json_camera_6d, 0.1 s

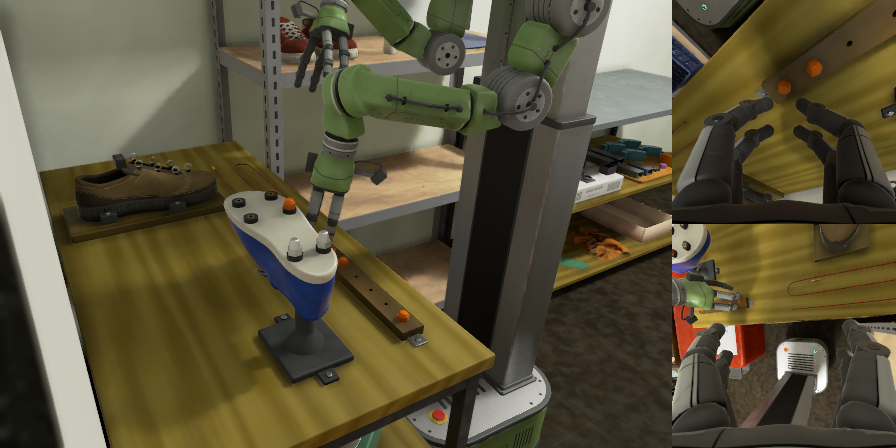R -35 -307 1158, -19 98 0, -45 -9 89, 126, tips 18 -74 147, 18 74 147, -18 74 147, -18 -74 147. L -27 6 991, -20 86 47, -11 46 -88, 24, tips 19 20 147, 18 -20 147, -18 -20 146, -18 20 146. Base. Camera 538, 2 -88 -47
{"right": {"position": [-0.035, -0.307, 1.158], "rotation": [-0.872, -0.169, -0.460, -0.451, -0.092, 0.888], "gripper": 0.126, "thumb": [0.018, -0.074, 0.147], "index": [0.018, 0.074, 0.147], "middle": [-0.018, 0.074, 0.147], "ring": [-0.018, -0.074, 0.147]}, "left": {"position": [-0.027, 0.006, 0.991], "rotation": [0.973, 0.232, -0.002, -0.111, 0.459, -0.882], "gripper": 0.024, "thumb": [0.019, 0.020, 0.147], "index": [0.018, -0.020, 0.147], "middle": [-0.018, -0.020, 0.146], "ring": [-0.018, 0.020, 0.146]}, "base": [0.000, 0.000, 0.000]}

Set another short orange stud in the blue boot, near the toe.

{"right": {"position": [-0.035, -0.307, 1.158], "rotation": [-0.871, -0.170, -0.460, -0.451, -0.093, 0.888], "gripper": 0.126, "thumb": [0.018, -0.074, 0.147], "index": [0.018, 0.074, 0.147], "middle": [-0.018, 0.074, 0.147], "ring": [-0.018, -0.074, 0.147]}, "left": {"position": [-0.026, 0.019, 0.997], "rotation": [0.976, 0.216, 0.026, -0.078, 0.461, -0.884], "gripper": 0.015, "thumb": [0.019, 0.017, 0.146], "index": [0.018, -0.016, 0.146], "middle": [-0.018, -0.016, 0.145], "ring": [-0.018, 0.016, 0.145]}, "base": [0.000, 0.000, 0.000]}
